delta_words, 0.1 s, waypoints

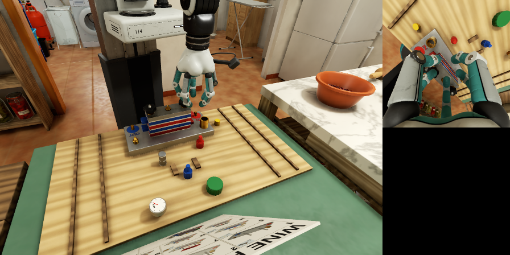R 19 301 511, -1 100 0, -91 0 -41, 45, tips 0 -30 146, 28 -10 146, 18 24 146, -17 25 146, -29 -9 147. Base. Camera 481, 2 63 78, 100 -3 0

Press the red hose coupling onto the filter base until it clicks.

R right 13 down 12 near 9 ccw 11t500501500i500500500m500500500r500500500l500500500 B499500500
